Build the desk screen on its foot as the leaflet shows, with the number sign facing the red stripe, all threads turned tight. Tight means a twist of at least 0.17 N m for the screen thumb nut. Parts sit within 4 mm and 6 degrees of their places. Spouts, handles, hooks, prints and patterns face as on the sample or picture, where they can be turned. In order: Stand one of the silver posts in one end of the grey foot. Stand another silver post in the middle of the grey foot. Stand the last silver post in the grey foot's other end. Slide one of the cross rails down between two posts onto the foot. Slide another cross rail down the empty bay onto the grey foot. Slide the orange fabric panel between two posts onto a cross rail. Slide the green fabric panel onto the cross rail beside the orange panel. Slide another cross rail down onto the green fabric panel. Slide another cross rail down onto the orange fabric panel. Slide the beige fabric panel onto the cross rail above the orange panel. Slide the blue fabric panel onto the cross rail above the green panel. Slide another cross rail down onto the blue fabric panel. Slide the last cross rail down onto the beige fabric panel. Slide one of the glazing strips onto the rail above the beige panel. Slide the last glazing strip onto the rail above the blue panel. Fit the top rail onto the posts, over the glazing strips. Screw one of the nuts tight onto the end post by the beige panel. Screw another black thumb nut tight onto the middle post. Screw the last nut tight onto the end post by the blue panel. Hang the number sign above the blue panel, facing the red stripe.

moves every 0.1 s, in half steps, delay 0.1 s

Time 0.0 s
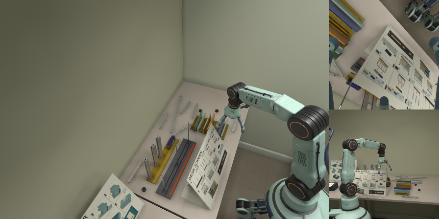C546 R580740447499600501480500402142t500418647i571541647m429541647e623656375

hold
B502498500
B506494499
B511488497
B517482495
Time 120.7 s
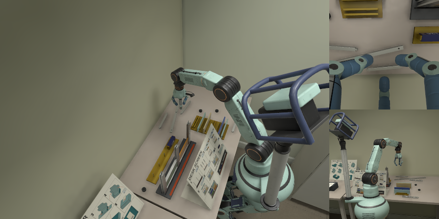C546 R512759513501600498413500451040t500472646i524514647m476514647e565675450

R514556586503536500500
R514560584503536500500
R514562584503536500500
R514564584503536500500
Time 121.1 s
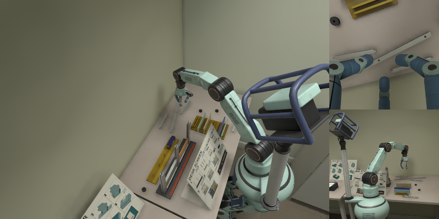C546 R515771532502600498403501477040t500472646i524514647m476514647e562688464

R514564584501536498500
R512560570501536498500
R509554556503536500500
R505546541503536500500
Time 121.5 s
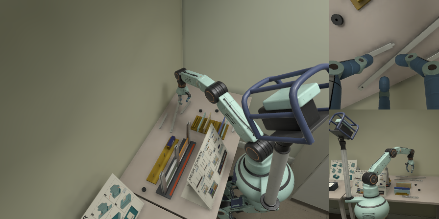C546 R518784548502600498400502504040t500472646i524514647m476514647e561706476

R505544531503536500500
R502540521503536500500
R502536514503536500500
R501534508502536501500
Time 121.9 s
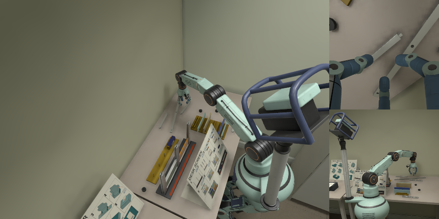C546 R519793553503600499405503531040t500472646i524514647m476514647e561715481

R501528506502534501500
R500526503501530498500
R500518500501520498500
R500510500500512500500
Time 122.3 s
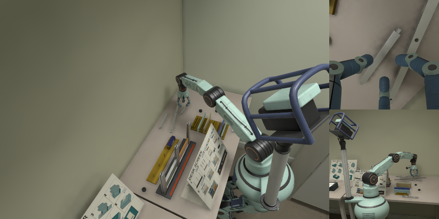C546 R519798554502600499413503550040t500472646i524514647m476514647e561717481

hold
hold
hold
R503510507
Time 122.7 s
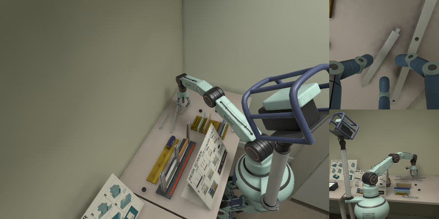C546 R519799554502600499415503553040t500472646i524514647m476514647e561718482

R507522515
R514532522500502500500
R517536524
R513538519
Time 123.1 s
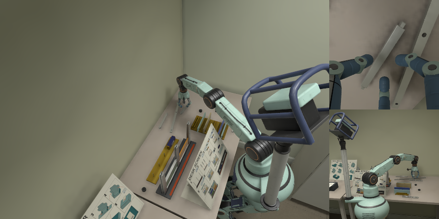C546 R522805558502600498416503554040t500472646i524514647m476514647e562725485

R506534512
R501530506
R499524502
R500514500
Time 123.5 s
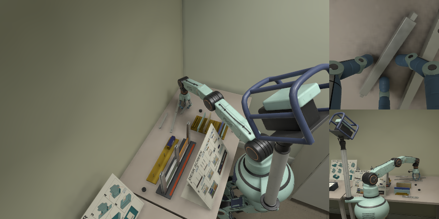C546 R522812560502600499416503554040t500472646i524514647m476514647e562731486

hold
hold
hold
Rt500512500i490494500m510494500
hold
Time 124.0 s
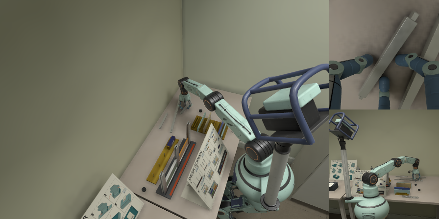C546 R522812560502600499416502554040t500472646i524514647m476514647e562731486

Rt500511500i490494500m510494500
Rt500503499i495497498m505497498
Rt500508495i490493494m510493494
Rt500514492i484489489m516489489
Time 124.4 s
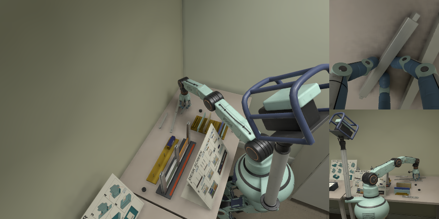C546 R522812560502600499416502554021t500481647i515510646m485510646e562731486

Rt500515492i485489490m515489490
Rt500517492i489489493m511489493
Rt500516492i494489495m506489495
Ri495488496m504488496
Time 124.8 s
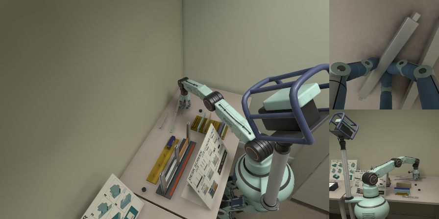C546 R523812559502600499416503554011t500482646i507509643m493509643e562731486

Ri496488495
R500492497i496487495m504487495
R499474494
R494452478t500517492i497487495m503487495
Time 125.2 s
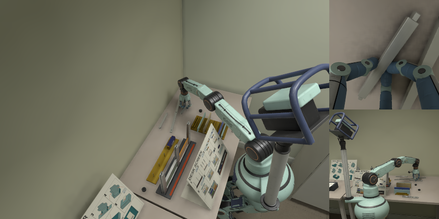C546 R522811559502600499416503554011t500482646i507508643m493508643e562729486

R490438451500498500500
R488432427i498487496m502486496
R487434415500498500500
R485436411499496502500t500518491i499487496m501486496
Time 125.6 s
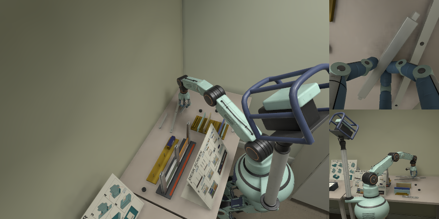C546 R520798547502600499415502553011t500481646i508507643m493507643e561705475

R485438408t500517492i490491492m510491492
R483438407500496500500
R485438408
R485438408497498500500
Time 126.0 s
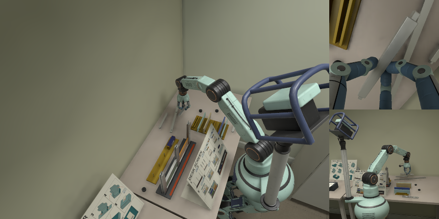C546 R517785527501600500414501550010t500481646i507508643m494508643e562685460

R484438410497498500500
R484438410498496499500
R484438410
R484438410499498502500
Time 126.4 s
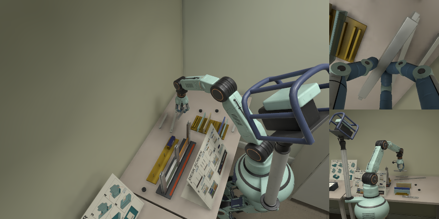C546 R513771507501600500413501548010t500481646i507508643m494508643e565673446

R485438408499498502500
R487440407499496502500i492490493m508489493
R486442406
R489446406498498499500
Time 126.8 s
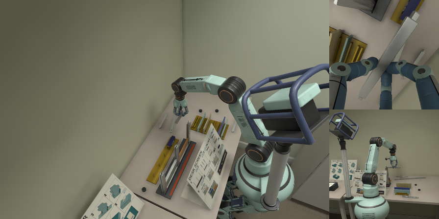C546 R510760489499600500412499547010t500481646i507508643m494508643e570665435

R491448403498498499500
R495454400
R500462397499498502500
R505478400
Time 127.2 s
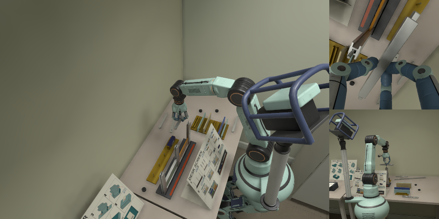C546 R509748465499600500411499546010t500481646i507508643m494508643e580657421

R511498405
R511518427
R506532457498498499500i492489493m507488493
R502530484
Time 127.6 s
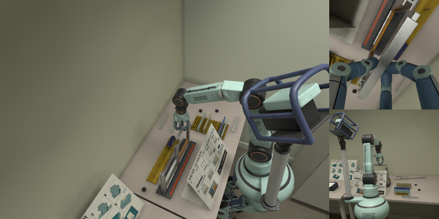C546 R511748447499600500411499545010t500481646i507508643m494508643e585655416

R501516496
Ri491491493m509491493
hold
hold
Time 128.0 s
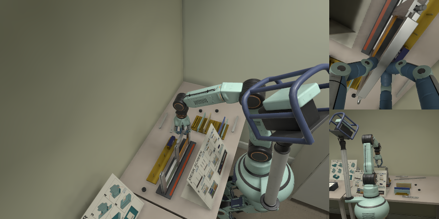C546 R511752446499600500410499544010t500481646i507508643m494508643e585655416

R499502502
R499508502
R499510502
R500512500
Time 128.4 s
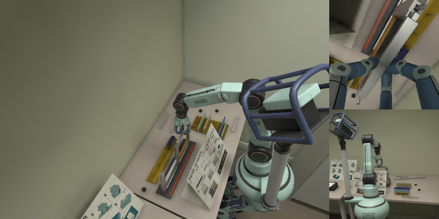C546 R511752446499600500410499544010t500482646i507508643m494508643e585655417

R500512500
R500512500
R500510500
R500508500
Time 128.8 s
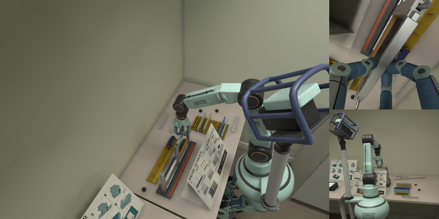C546 R511755446499600500410499544010t500482646i507508643m494508643e583656417

hold
hold
R500502500
R500518500
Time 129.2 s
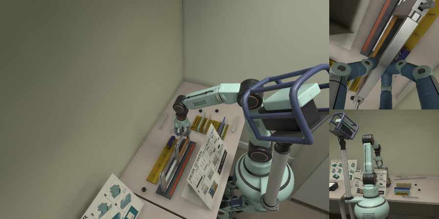C546 R511756446499600500410499544010t500482646i506508643m494508643e583656417

R500536500
R500558500
R500574500
R500584500
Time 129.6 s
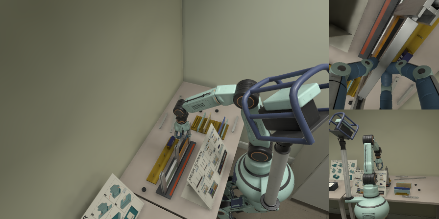C546 R510768446499600500410500544010t500482646i506508643m494508643e578658419

R500590500
R500584500
R500570500
R501548498
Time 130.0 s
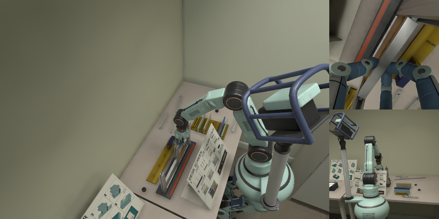C546 R510784446499600500410500544010t500482646i506508643m494508643e570662422

R500526500
R500510500
hold
hold
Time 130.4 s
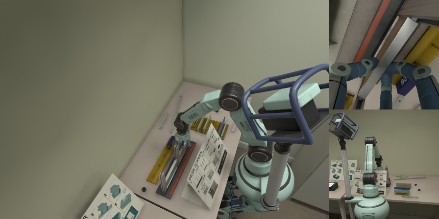C546 R510789446499600500410499544010t500482646i506508643m494508643e566664424

R500500500t500512495i493492495m507492495
Rt500504498i498497498m502497498
Rt500499500i501501500m499501500
Rt500497500i503502500m497502500
Rt500495499i504502500m496502500
